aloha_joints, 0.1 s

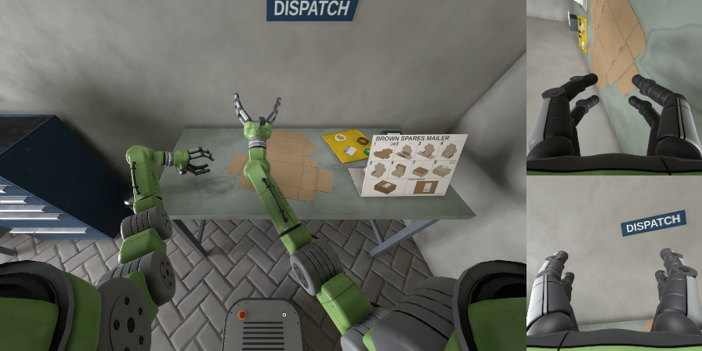R joints -28 -5 70 41 55 32 18, 712 22 428, 90 2 43, 9 -99 -14, 126, tips 18 -74 147, 18 74 147, -18 74 147, -18 -74 147. L joints 27 33 24 40 99 -116 -43, 677 255 159, 37 -78 -50, -26 42 -87, 48, tips 18 32 146, 18 -31 147, -18 -31 147, -18 31 147. Torso joints 749. Base. Head 0 50. Camera 111 2 742, 64 0 -77, 0 -100 0
[0.469, 0.579, 0.420, 0.696, 1.731, -2.026, -0.745, 0.38, 0.018, 0.032, 0.146, 0.018, -0.031, 0.147, -0.018, -0.031, 0.147, -0.018, 0.031, 0.147, -0.490, -0.094, 1.220, 0.708, 0.964, 0.554, 0.319, 1.00, 0.018, -0.074, 0.147, 0.018, 0.074, 0.147, -0.018, 0.074, 0.147, -0.018, -0.074, 0.147, 0.749, 0.000, 0.000, 0.000, 0.000, 0.872]

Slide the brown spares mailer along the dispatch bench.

[0.443, 0.648, 0.341, 0.682, 1.754, -1.948, -0.966, 0.38, 0.018, 0.032, 0.146, 0.018, -0.032, 0.147, -0.018, -0.032, 0.147, -0.018, 0.032, 0.147, -0.434, 0.006, 1.084, 0.739, 0.712, 0.181, 0.326, 1.00, 0.018, -0.074, 0.147, 0.018, 0.074, 0.147, -0.018, 0.074, 0.147, -0.018, -0.074, 0.147, 0.749, 0.000, 0.000, 0.000, 0.000, 0.872]
